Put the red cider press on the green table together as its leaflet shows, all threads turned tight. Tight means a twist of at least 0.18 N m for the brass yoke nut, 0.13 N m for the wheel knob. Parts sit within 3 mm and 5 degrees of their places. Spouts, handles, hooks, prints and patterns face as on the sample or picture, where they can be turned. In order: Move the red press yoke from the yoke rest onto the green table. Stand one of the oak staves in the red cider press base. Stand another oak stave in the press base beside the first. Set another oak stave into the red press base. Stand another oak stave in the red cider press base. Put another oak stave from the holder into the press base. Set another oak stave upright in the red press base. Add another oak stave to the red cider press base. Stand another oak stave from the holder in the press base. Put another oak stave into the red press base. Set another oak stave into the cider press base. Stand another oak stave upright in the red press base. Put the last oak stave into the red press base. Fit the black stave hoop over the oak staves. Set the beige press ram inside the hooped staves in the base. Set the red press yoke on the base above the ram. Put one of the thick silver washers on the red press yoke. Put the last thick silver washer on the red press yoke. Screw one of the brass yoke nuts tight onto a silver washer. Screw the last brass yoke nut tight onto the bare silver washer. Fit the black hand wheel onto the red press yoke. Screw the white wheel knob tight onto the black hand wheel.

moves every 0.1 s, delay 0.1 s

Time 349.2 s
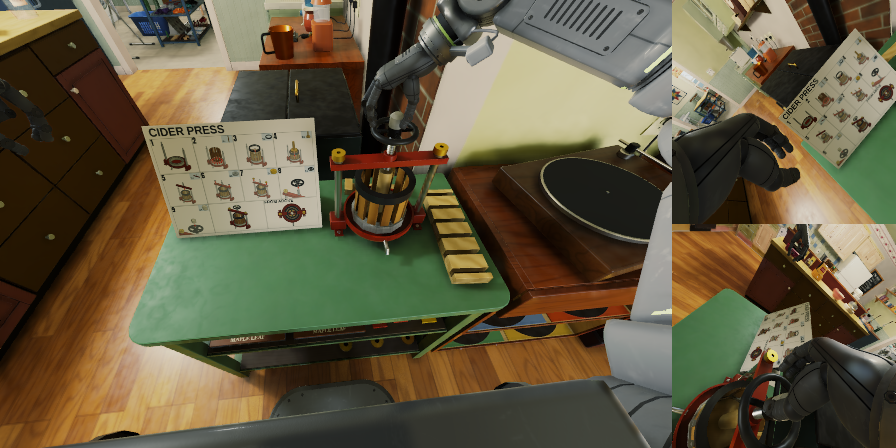C551 R523558354500600500402500518039t514514604i517566605m503566605r489566602l477568592e594528298 L389550328500600500489500401020t512477605i520445606m505444605r492467556l482467550e369541241 E494552

R505500514t498498500
R498500511t498496500
R496500506t496496500
Rt493498500
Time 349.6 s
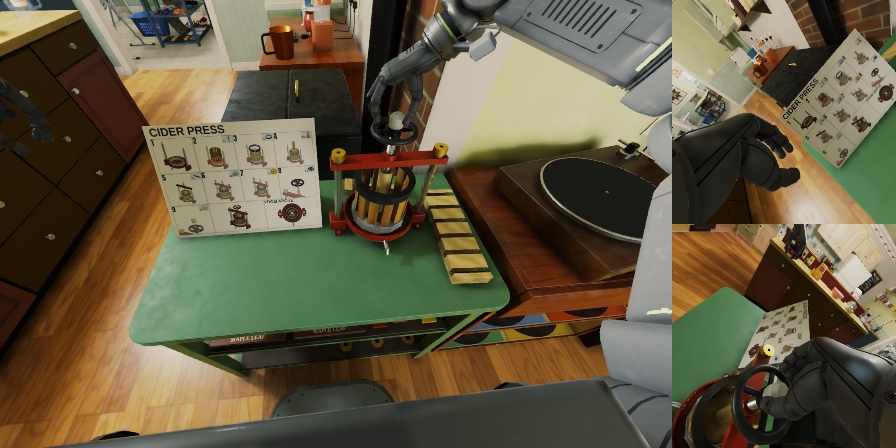C551 R525558358500600499402500518040t519513604i517566605m503566605r489566602l477568592e593529299 L389550328500600500489500401020t512477605i520445606m505444605r492467556l482467550e369541241 E494552

Rt491500500
Rt490502500
Rt489503500
Rt487503499
R499501497t487504499
R496501494t486504499
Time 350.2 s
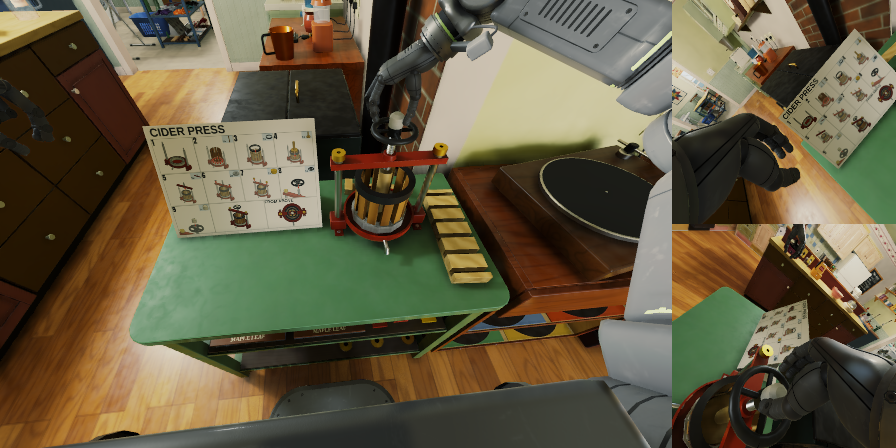C551 R524558358500600500402500518042t518511605i517566605m503566605r489566602l477568592e592529300 L389550329500600500489500401020t512477605i520445606m505444605r492467556l482467550e369541242 E494552

R492500493t486505498e499495499
R490500494t488506498
R495500491t490508498
R503500489t492511499
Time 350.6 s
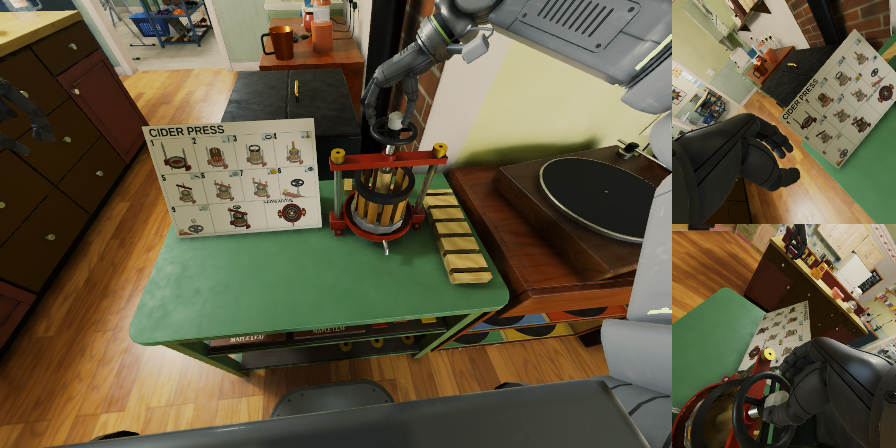C551 R522558356500600500402500518047t509506604i517566605m503566605r489566602l477568592e592528299 L389550329500600500489500401020t512477605i520445606m505444605r492467556l482467550e369541242 E494552

R511500497t495514499
R514499507t499513499
R508499513t502510499
R500499513t501507499
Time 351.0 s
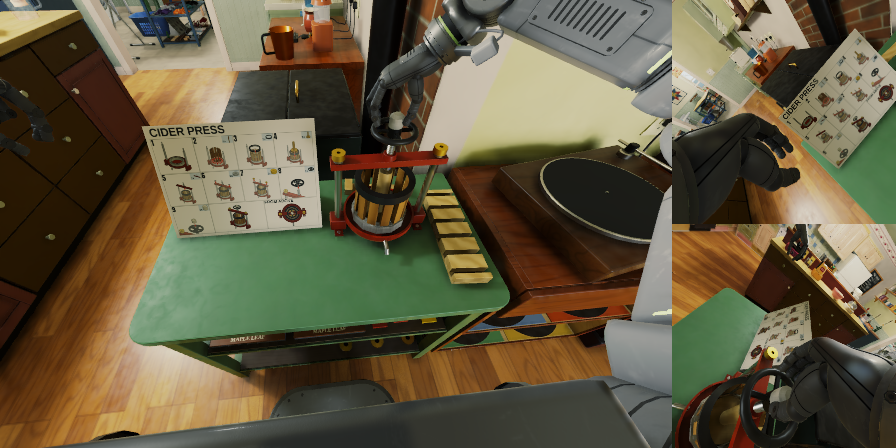C551 R525558356500600500402500518037t508516604i517566605m503566605r489566602l477568592e594529298 L389550328500600500489500401020t512477605i520445606m505444605r492467556l482467550e369541241 E494552

R494500506t498504499
R491500499
R489500496t493506499
R488500494
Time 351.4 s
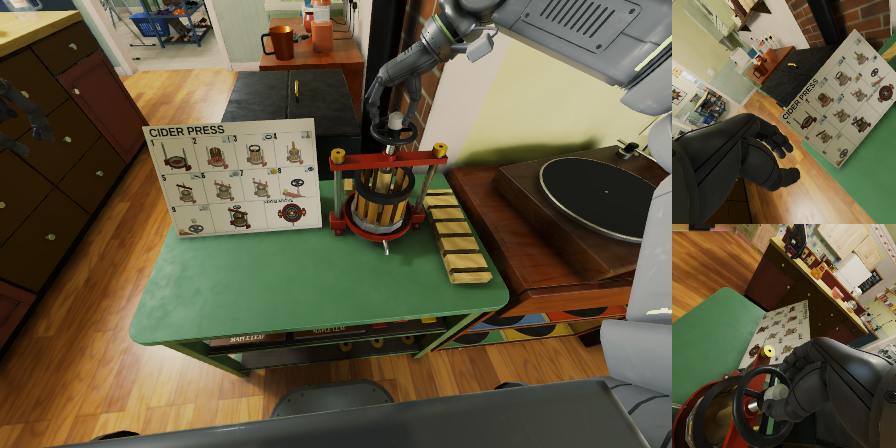C551 R524558357500600499402500518042t514512604i517566605m503566605r489566602l477568592e592529300 L389550329500600500489500401020t512477605i520445606m505444605r492467556l482467550e369541242 E494552

R494500491t494510499
R501500488
R510500496t498515499
R513499506t502515499e501499499
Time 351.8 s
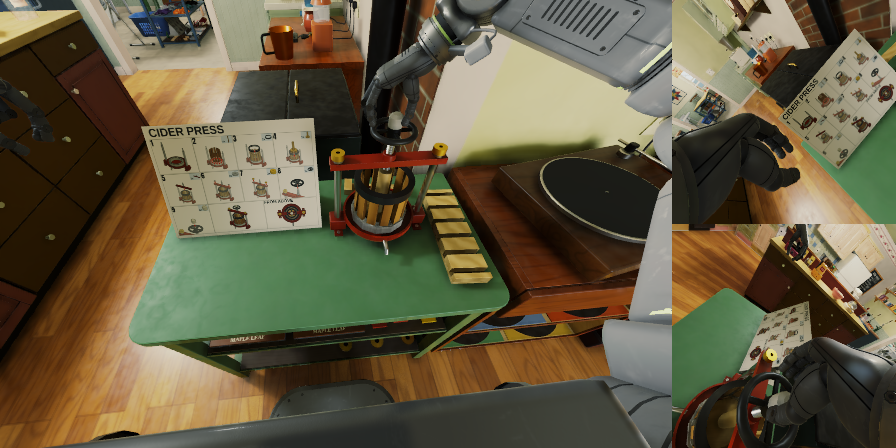C551 R523558354500600500402500518043t506510604i517566605m503566605r489566602l477568592e593529298 L389550328500600500489500401020t512477605i520445606m505444605r492467556l482467550e369541241 E494552

R508499512500500500500t504512499
R499499512t503509499
R493500505t500506499
R492500498t497506499
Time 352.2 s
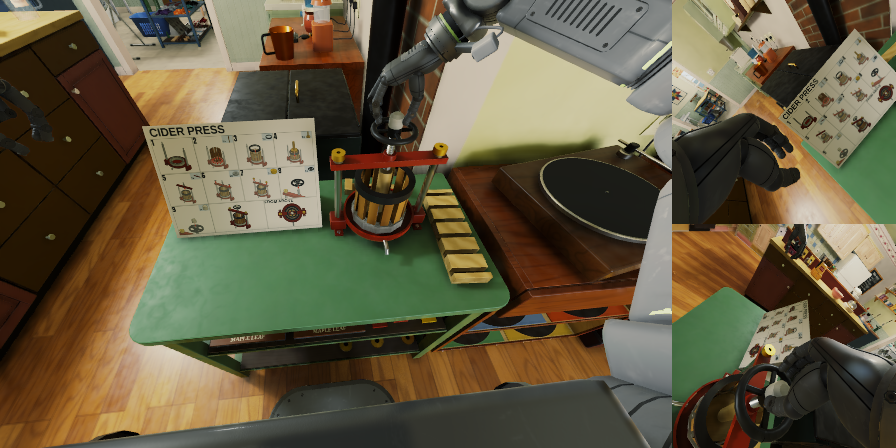C551 R525558358500600499402500518037t516516605i517566605m503566605r489566602l477568592e593528299 L389550328500600500489500401020t512477605i520445606m505444605r492467556l482467550e369541242 E494552

R500501495t495507499
R509501496t495508499
R511501501t496508499
R509501505t498503499i500497500m500497500r500497500l500498500
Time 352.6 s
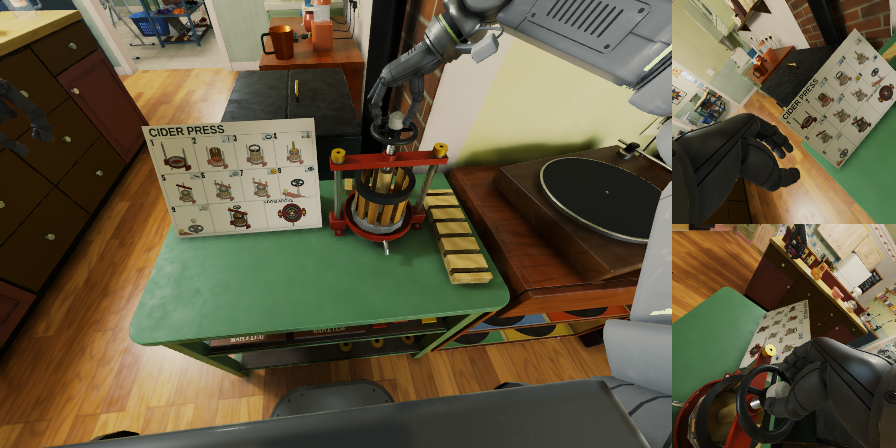C551 R526558356500600500402500518036t513517604i517566605m503566605r489566602l477568592e594528298 L389550328500600500489500401020t512477605i520445606m505444605r492467556l482467550e369541241 E494552

R506500505t499497500i500492500m500492500r500491500l500493500
R504499503t500496500i500488500m500488500r500487500l500489500
Rt500498500i500491500m500491500r500491500l500492500
Rt501509499i500499499m500500499r501497500
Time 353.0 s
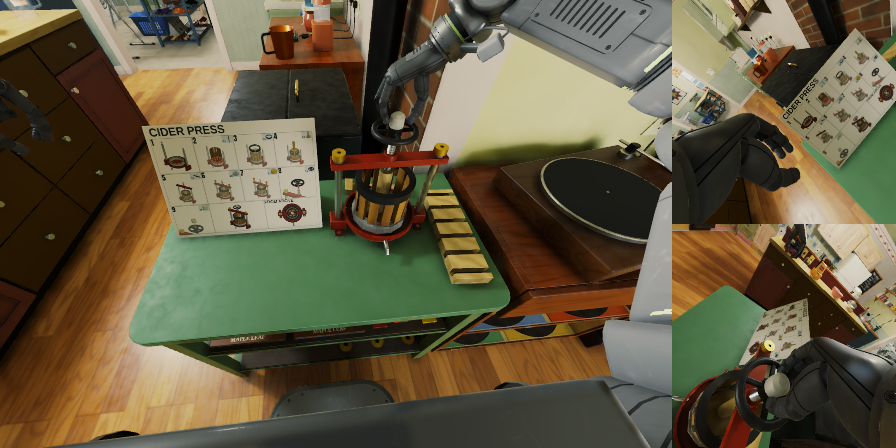C551 R528558358500600500402500518028t512516604i517557606m503556605r489556603l476559592e594529298 L389550328500600500489500401020t512477605i520445606m505444605r492467556l482467550e369541241 E494552

Rt502519497i500495498m501501499
Rt503527492i500490496m501498498
Rt502524491i500488496
Rt502524491i499484495m500493498r500499500l500498500
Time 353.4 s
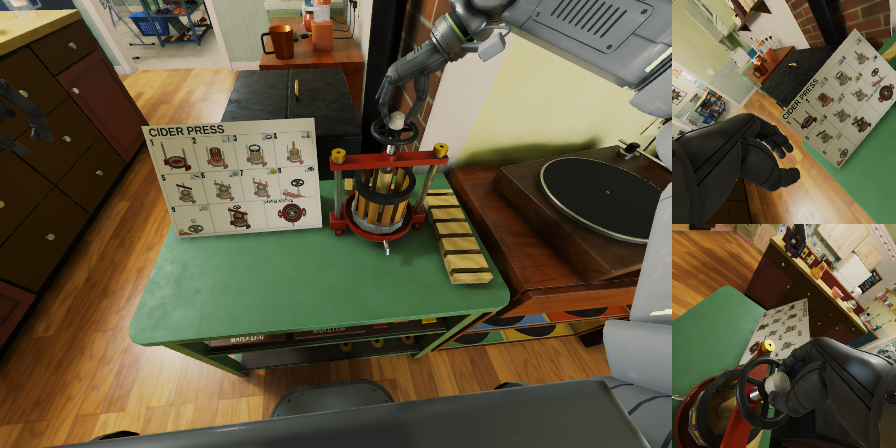C551 R528558358500600500402500518021t513524603i518558605m504557605r490555603l477557592e594529298 L389550328500600500489500401020t512477605i520445606m505444605r492467556l482467550e369541241 E494552

R500499499501504500500i499483495r500497500l500497500
R500499499501511500500
R500499499500518500500
R500500499500522500500t504524491
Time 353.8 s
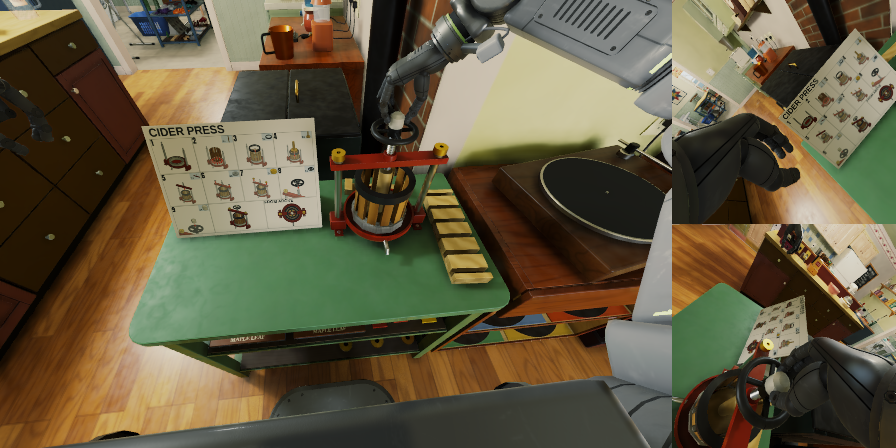C551 R528558358500600500403500525020t512525604i518558605m503556605r490553603l476555592e595529297 L389550328500600500489500401020t512477605i520445606m505444605r492467556l482467550e369541241 E494552

R500499499500523500500e507490490
R500499500501524500500t506521493i499486496m500494498
R500499500501524500500t507523492i499485496m500493498
R500499500500524500500t508524490i498485495
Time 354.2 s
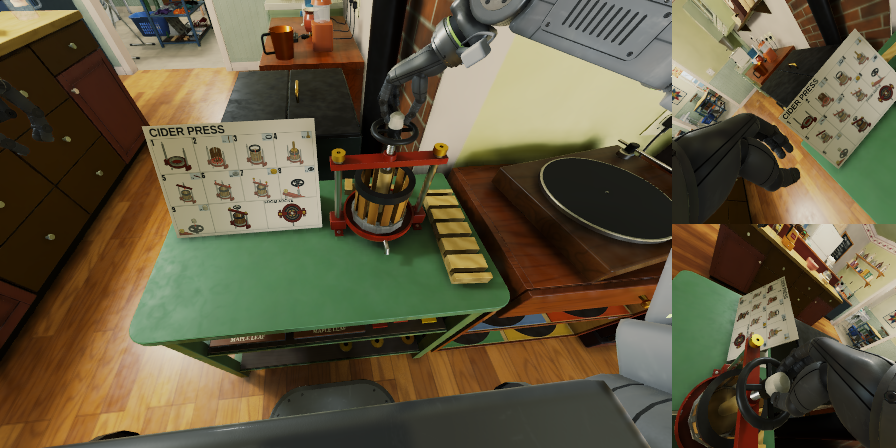C551 R528558358501600500413500549020t509524604i519557605m503556605r490552603l476555592e597526294 L389550328500600500489500401020t512477605i520445606m505444605r492467556l482467550e369541241 E494552

R501500500500521501500
R501500500500516501500t509525490
R501499500501512500500
R501500500500509500500
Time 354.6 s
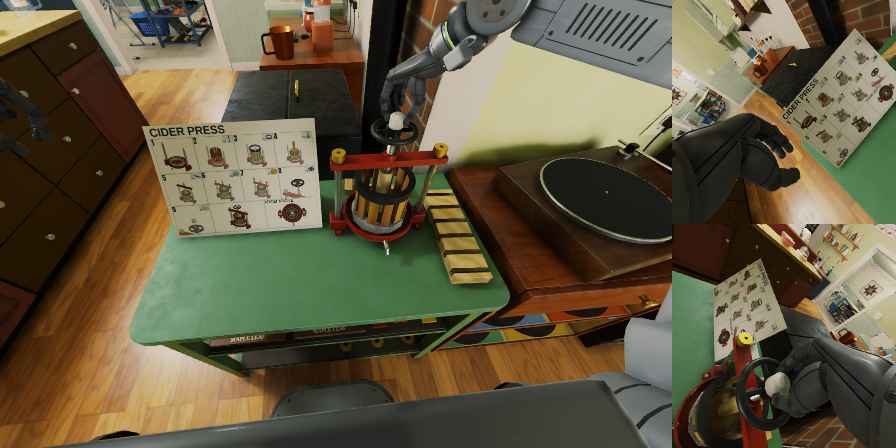C551 R528558358500600500426500567019t509524604i518556605m503556605r490552603l476555592e599524292 L389550328500600500489500401020t512477605i520445606m505444605r492467556l482467550e369541241 E494552

R501500500500509500500t511525490e498493498
R501500501500508500500
R501500499500498500500
R501500499500496500500
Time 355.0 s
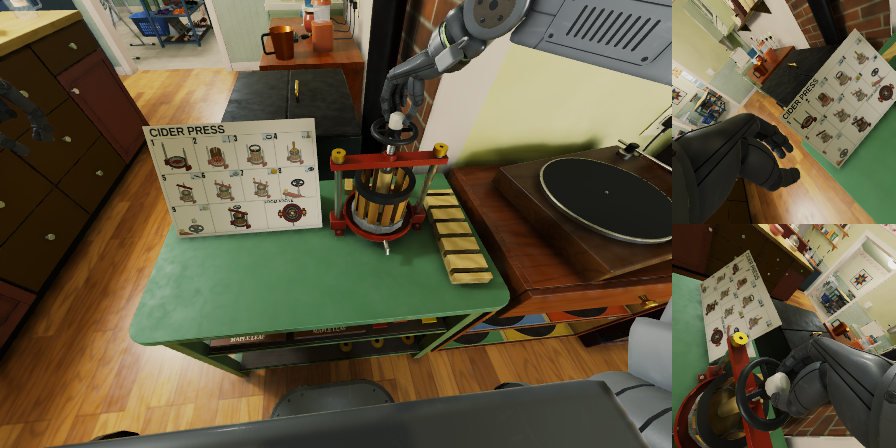C551 R528558358500600500432500573020t509524604i518556605m503556605r490552603l476555592e599522291 L389550328500600500489500401020t512477605i520445606m505444605r492467556l482467550e369541241 E494552

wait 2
Rt511525489
Rt508517494i499490497m500496498
R501499500t502504499i500498499m500499499
Rt500499500i500501500m500501500r500501500l500501500
